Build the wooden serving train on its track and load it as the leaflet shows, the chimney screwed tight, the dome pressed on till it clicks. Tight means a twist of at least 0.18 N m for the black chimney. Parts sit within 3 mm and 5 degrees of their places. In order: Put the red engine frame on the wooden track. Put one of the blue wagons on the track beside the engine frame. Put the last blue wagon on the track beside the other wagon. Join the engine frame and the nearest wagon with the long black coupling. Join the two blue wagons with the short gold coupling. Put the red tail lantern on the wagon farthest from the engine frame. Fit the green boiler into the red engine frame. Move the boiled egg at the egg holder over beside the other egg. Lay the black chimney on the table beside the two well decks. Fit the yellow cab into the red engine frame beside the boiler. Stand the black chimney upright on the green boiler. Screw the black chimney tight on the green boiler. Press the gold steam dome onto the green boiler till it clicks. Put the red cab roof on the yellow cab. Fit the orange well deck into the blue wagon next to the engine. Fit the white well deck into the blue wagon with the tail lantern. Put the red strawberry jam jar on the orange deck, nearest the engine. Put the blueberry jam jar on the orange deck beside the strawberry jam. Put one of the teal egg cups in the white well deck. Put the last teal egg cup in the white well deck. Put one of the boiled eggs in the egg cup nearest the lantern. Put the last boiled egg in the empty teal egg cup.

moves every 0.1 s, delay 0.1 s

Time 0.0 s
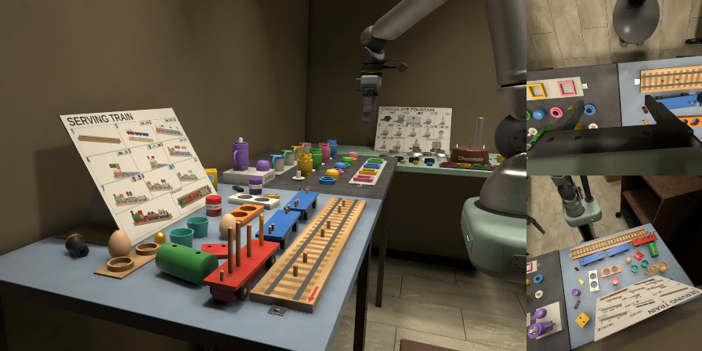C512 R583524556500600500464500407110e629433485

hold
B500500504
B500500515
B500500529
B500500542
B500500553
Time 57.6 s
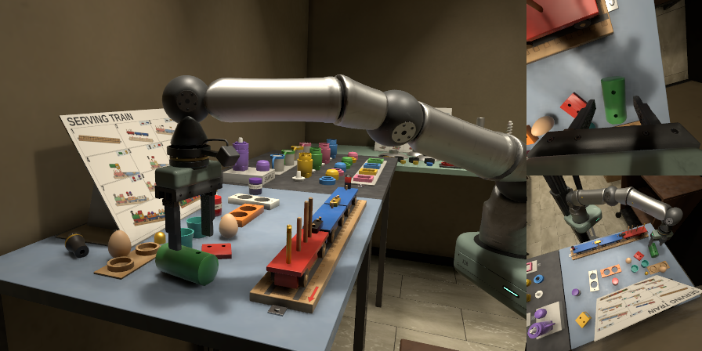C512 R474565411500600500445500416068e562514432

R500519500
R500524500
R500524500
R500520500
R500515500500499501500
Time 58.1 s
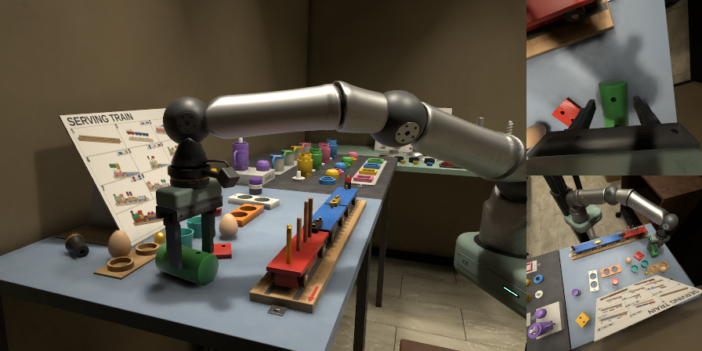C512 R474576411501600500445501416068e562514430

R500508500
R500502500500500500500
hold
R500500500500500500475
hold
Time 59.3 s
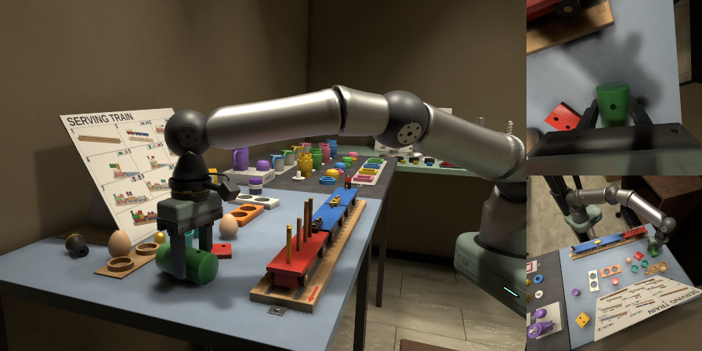C512 R474575411500600500445500417052e563512430

R523459493500521500500
R530462491500528500500e531459483
R533470491500531500500e534463481
R534473491500532500500
R534472491500532500500
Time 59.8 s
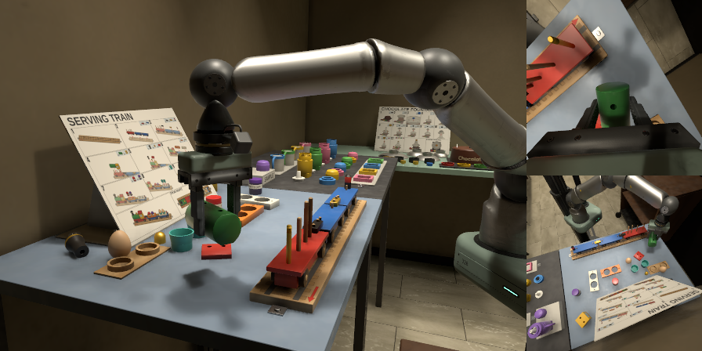C512 R489556407499600500413499451052e580491422

R533472491501532499500
R534473491501531499500
R534473490500531500500
R533476491500531500500
R527492492500527499500
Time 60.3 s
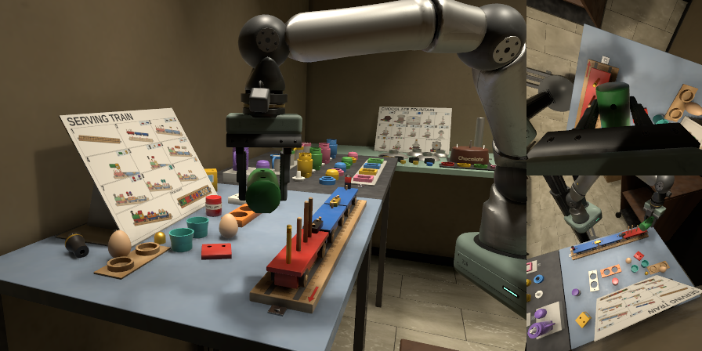C512 R508541402499600500400499510052e599477418

R521509494500521499500
R512518496501512500500
R504518499
R500513500
hold
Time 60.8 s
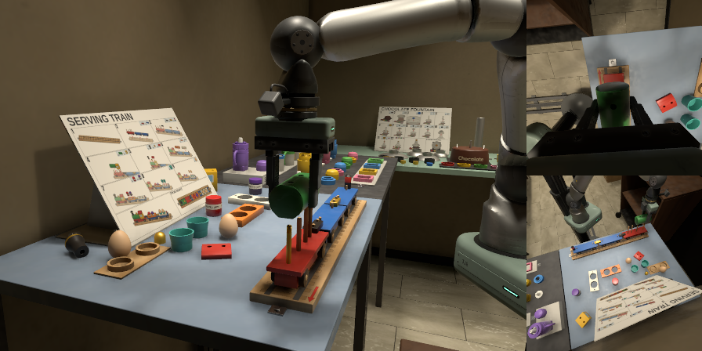C512 R515547400500600500407500535052e604476415

R500501500
R500500500
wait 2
R500501500
R500503501499500500500
R500504501
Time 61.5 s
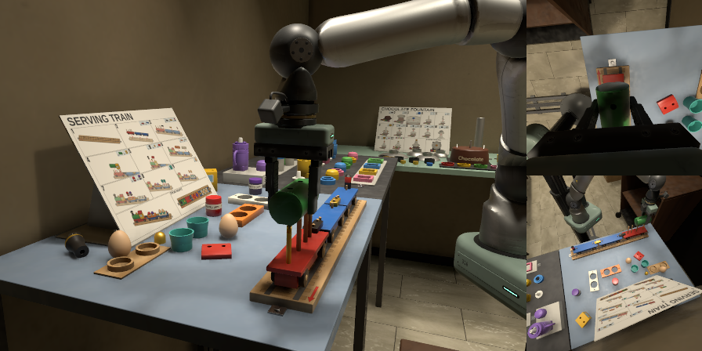C512 R515548400500600500406500535052e604476415

R500504501
R500505500
R500505500
R500505500
R500505500
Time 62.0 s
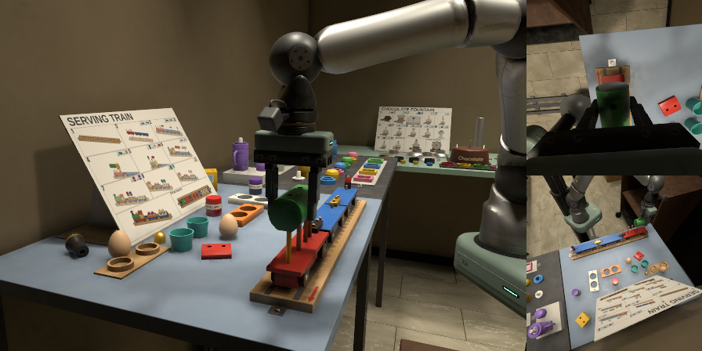C512 R515551401500600499406500535052e604477415

R500505500
R500505500e500503495
R500505500
R500505500
R500505500
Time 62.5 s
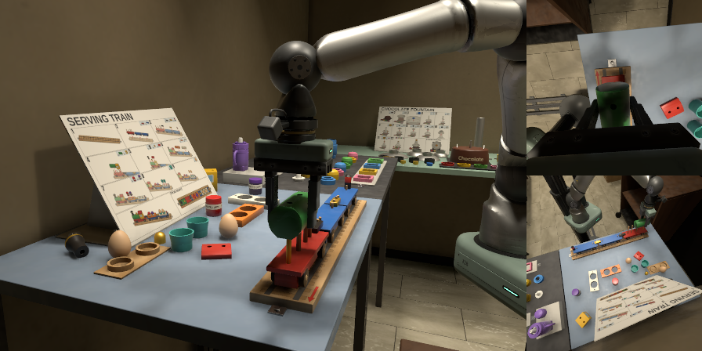C512 R515554400500600499406500535052e603478413

R500505500
R500505500
R500505500
R500505500
R500505500
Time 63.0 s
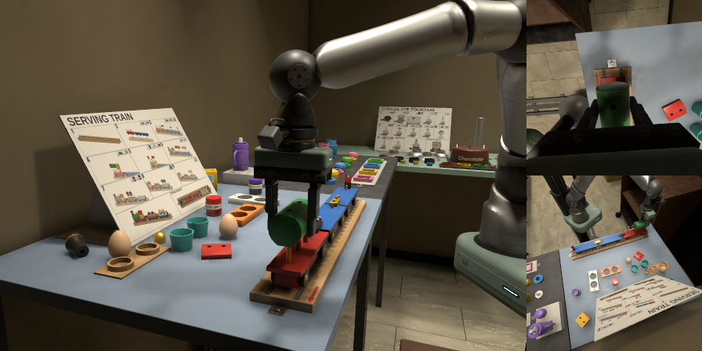C512 R515557400500600499406500535052e603478413

R501505500
R501505500
R500505500
R499505500
R500505500
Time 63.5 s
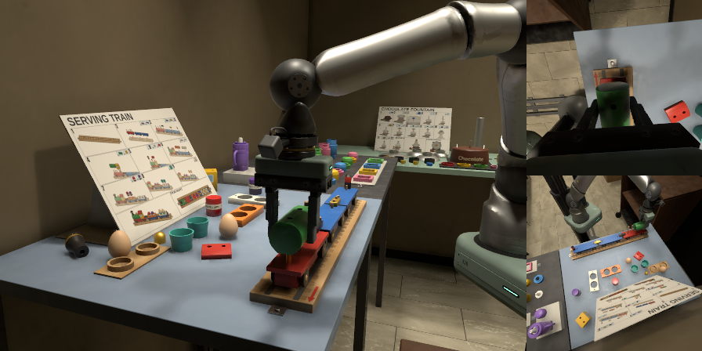C512 R515560400500600499406500535052e603479412

R500505500
R500505500
R500505501
R500505500
R500505500
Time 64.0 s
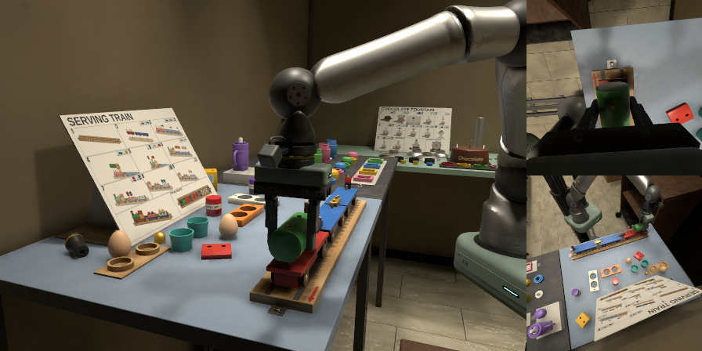C512 R515563400500600499406500535052e602480411

R500505500
R500505500
R500503500
hold
hold
R500501500500500500510
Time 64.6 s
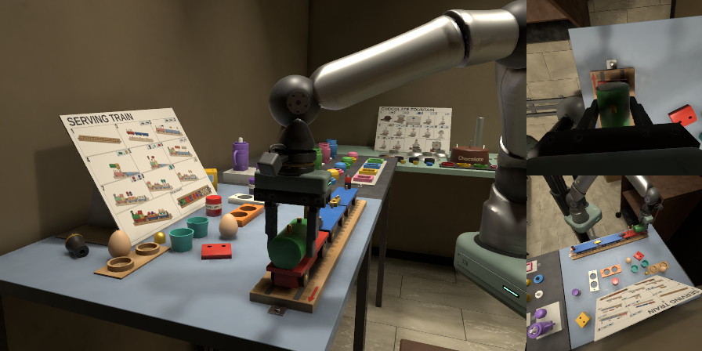C512 R515565400500600499406500535052e602480411

R500500500500500500508
hold
hold
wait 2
R500488500
R499474501500499500500
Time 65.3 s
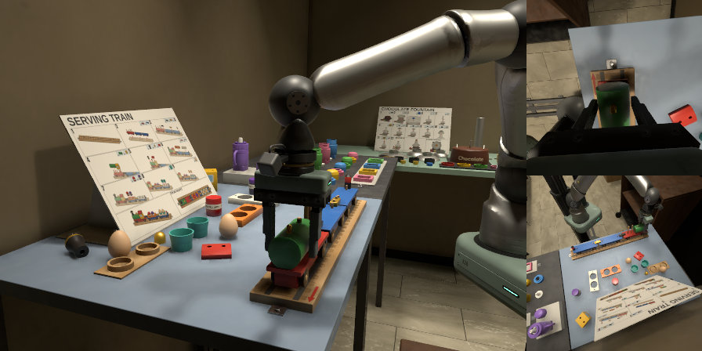C512 R515565400500600500406500535060e602480412

R495461503501495499500
R489457505503490499496
R479470510505481499500
R470488515507473499500
R464500516508470499500
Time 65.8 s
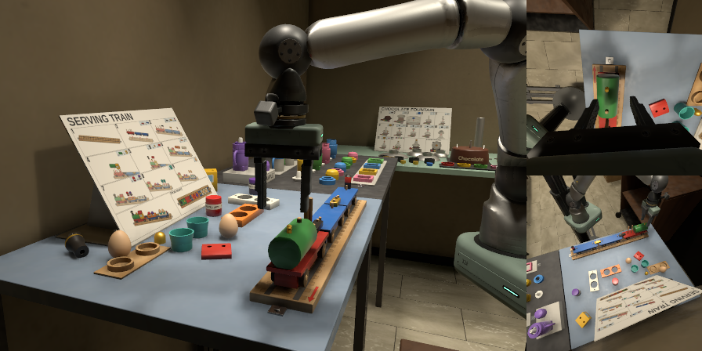C512 R508546404500600505401500513056e595481416

R464502516508469500500
R464503516508469501500
R464503516508470503500
R463503515507470504500
R463503515507469504500
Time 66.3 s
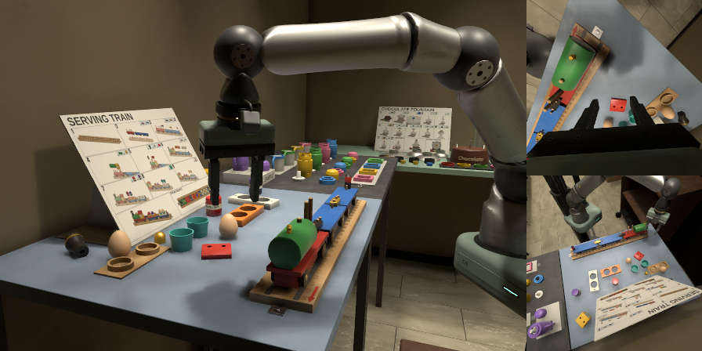C512 R488547413491598519410500456056e581492420

R463503515506469505500
R463503514505470506500
R462502513505470507500
R462502513505469507500
R463502512503469508500e490503514
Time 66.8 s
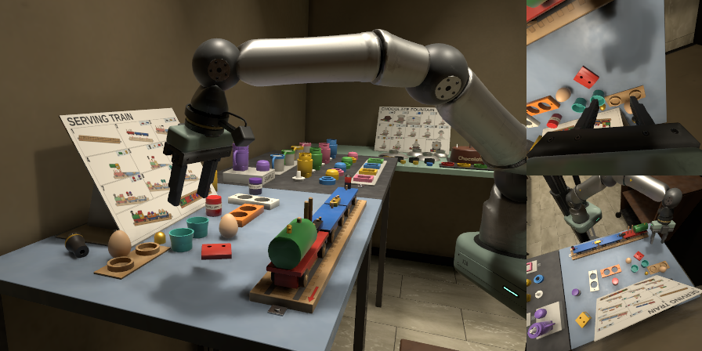C512 R467549420470594518450501413056e573496427

R463502512502469508500
R463502511501470508500
R463502511500470509500
R463503510499469509500
R465505509498470508500
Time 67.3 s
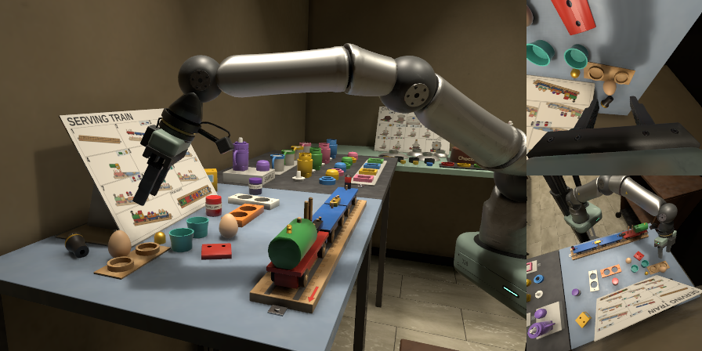C512 R447550427451587497507501400056e564502441

R470516508498475507500
R478524505498481506500
R488525502498489503500
R496521501499496501500
R499512500
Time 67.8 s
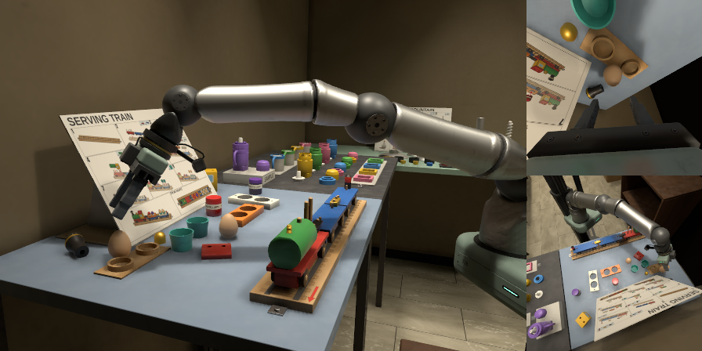C512 R435560430448582477541501409056e556516452

R500505499
hold
hold
hold
R500509500
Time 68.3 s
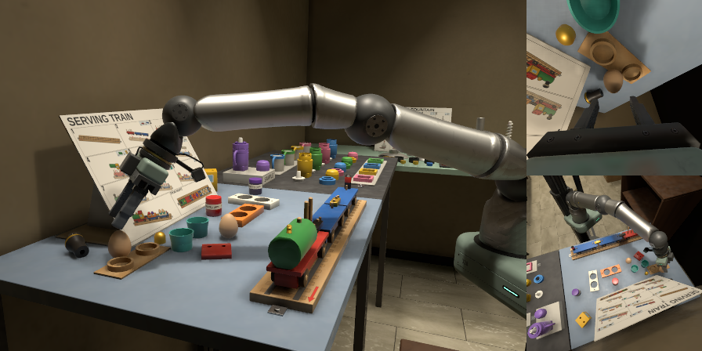C512 R435563430448582477541501409056e556516452

R500518499499501500500
R500522498
R500522499500500500500
R500519501
R500514501
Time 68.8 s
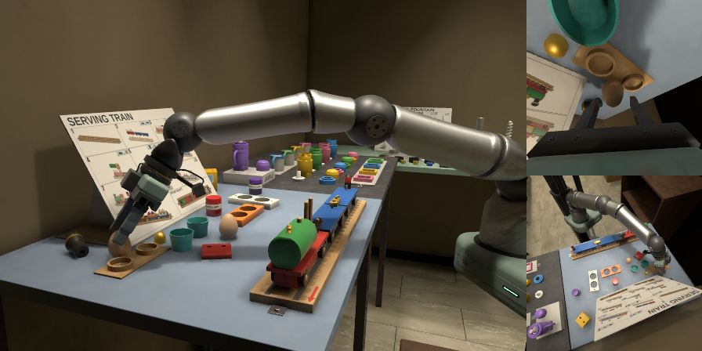C512 R435573429448582476541500409056e556517451

R500507500
hold
R500500500
R500500500500500500480
hold
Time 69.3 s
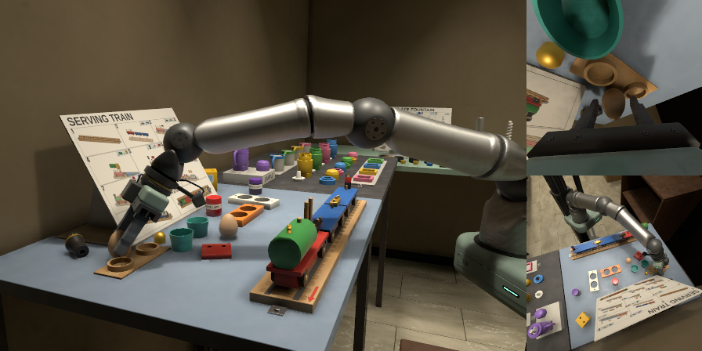C512 R435575429448582476541500409056e555518451

hold
hold
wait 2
R501488501
R504475502500498500500
R517466506500492500500
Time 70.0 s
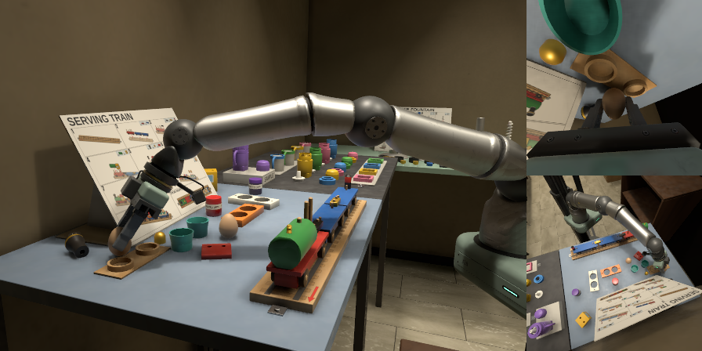C512 R436570430448582476542500409040e556515451

R532467510500485500500
R547476514500479500500
R557491515500475499500
R561498516500473499500e528459532
R561499517500473499500
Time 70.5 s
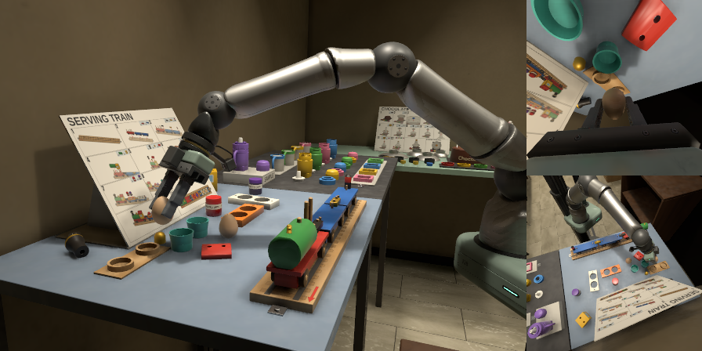C512 R461560437461582458574501432040e571486466

R560500518500473499500
R561500519500473499500
R561500519500473499500
R559503518500473499500
R547515515499479499500
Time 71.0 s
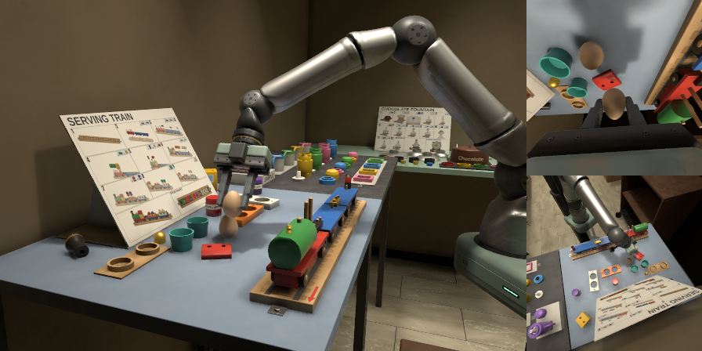C512 R494560447486582445597501477040e585474480

R532527511500486499500
R516528506500492499500
R505522502
R501513500
R500506500
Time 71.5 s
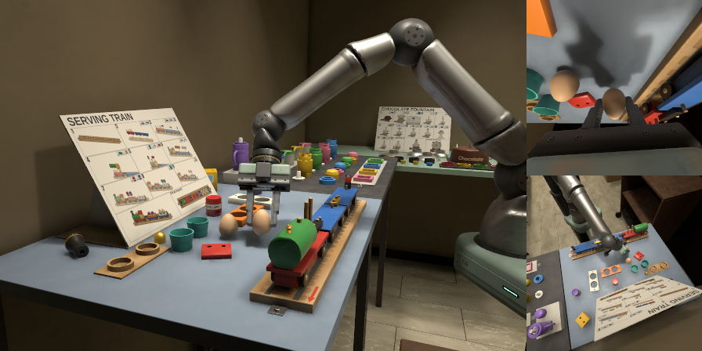C512 R503572450494582443600500490040e583476484

hold
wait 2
R500500500
R499502500
R499504500500500499500
R499504500
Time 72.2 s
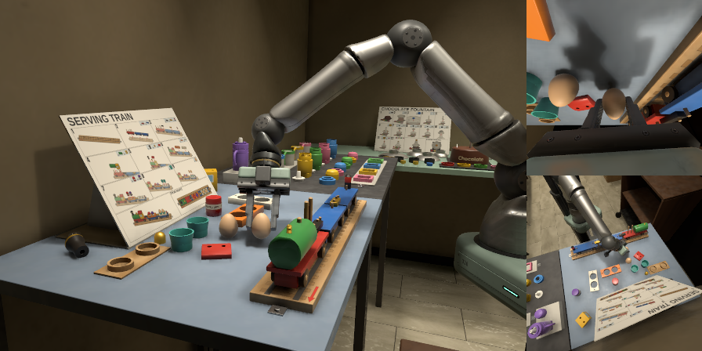C512 R503573450495582443600500490040e583477484

R500504500
R500504500
R500505500
R500505500
R500504500
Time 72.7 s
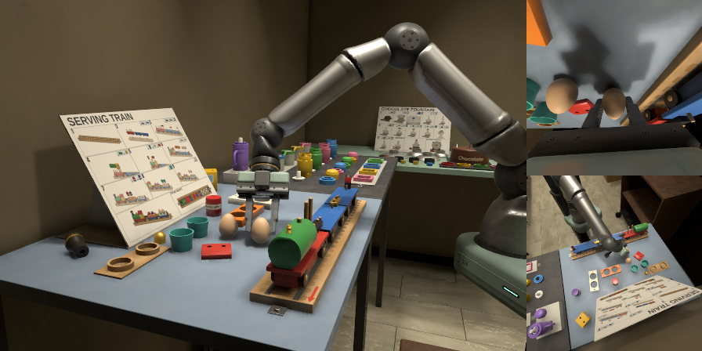C512 R503576450495582443600499490040e581478485

R500502500
hold
hold
R500501500500500500510
R500500500
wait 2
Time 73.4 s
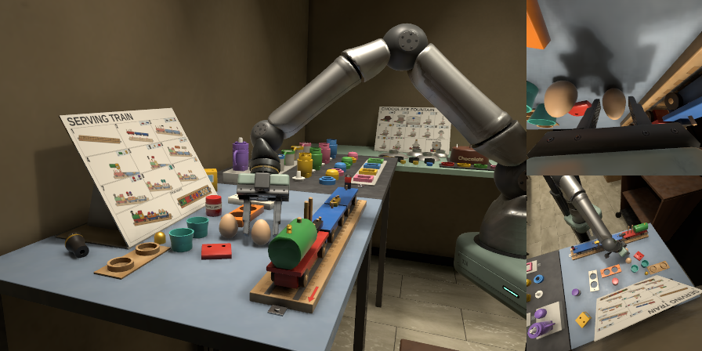C512 R503576450495582443600499490050e581478485

hold
hold
R500488500
R499474500501500500500
R495463499505497500500
R487460498511494501500
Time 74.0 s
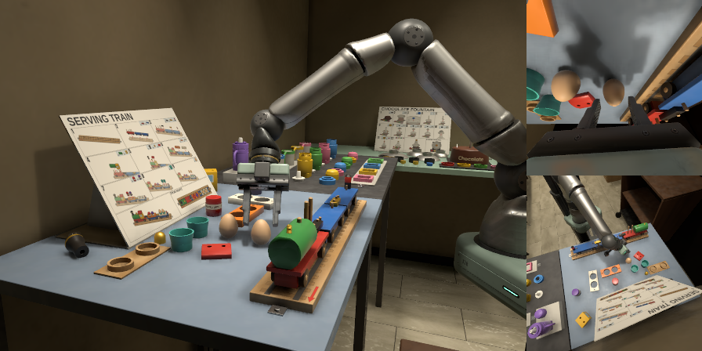C512 R502566450496584445600500492050e584475482

R477473497518490503500
R470490496524486505500
R465501496526484506500
R465502496526483508500
R464503496526483511500
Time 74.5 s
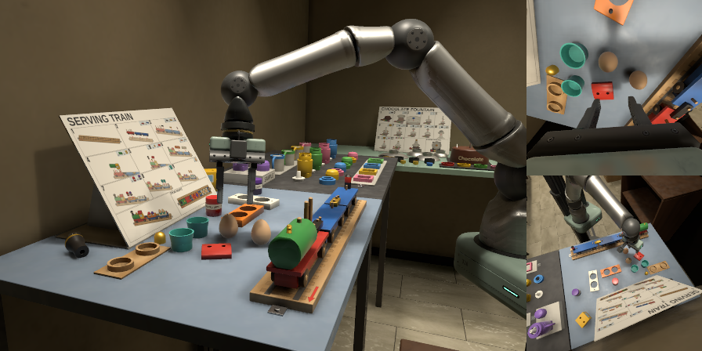C512 R486559448495599484598508520050e576480466

R463502495525483513500e488514464
R463501495523483514500
R462500495522482515500
R462499495522481517500
R462499493521481518500
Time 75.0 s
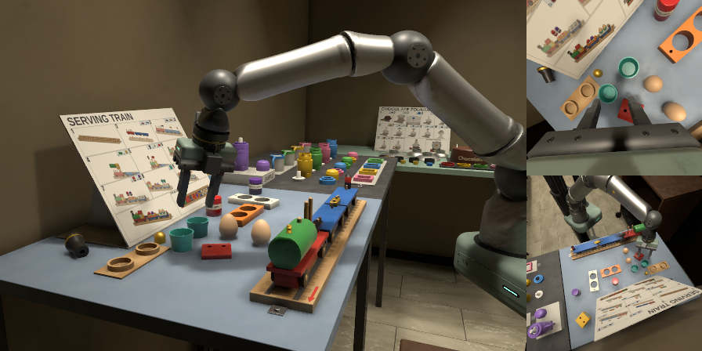C512 R465559445467592521581516556050e572487450

R462499492519481519500
R462499493517481520500
R463498492516480520500
R462497490516480521500
R457497488514480521500
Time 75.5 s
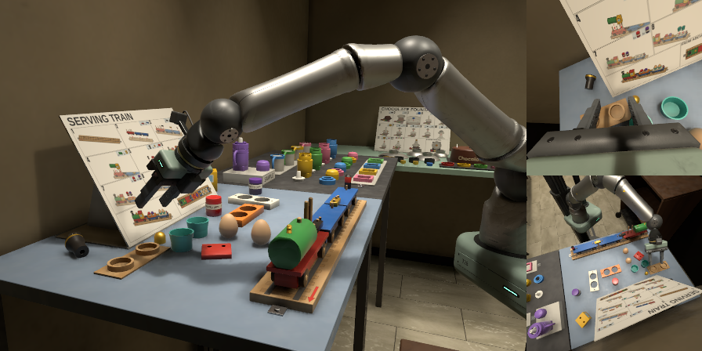C512 R444557441428564528549517586050e572491439

R452498486512481520500
R452503489508487514500
R453508489504493507500
R462517496
R477532499
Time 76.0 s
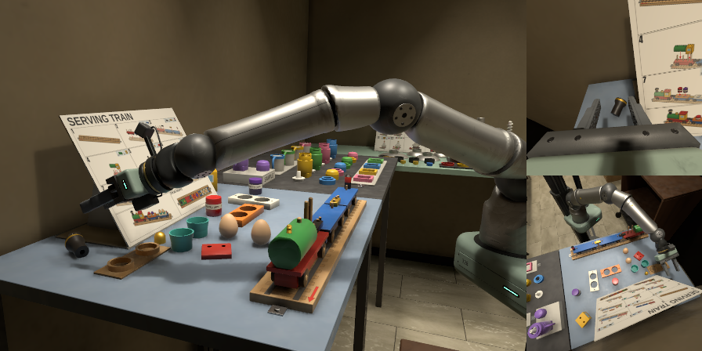C512 R420559435412545519527514595050e559515438

R489536499
R496530501
R499518501
R500509500
R500504500
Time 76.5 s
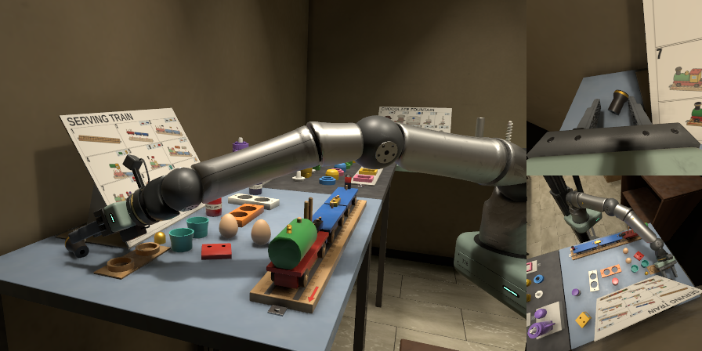C512 R417572434412544518527514595050e556526438

hold
hold
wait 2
R499502501
R498503501
R497504501
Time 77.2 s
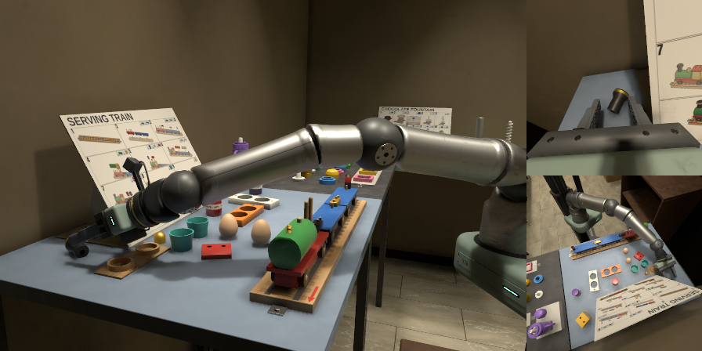C512 R417573435412544518527514595050e556527439

R497504501
R498504501
R498504501
R497505501501500499500
R497505501
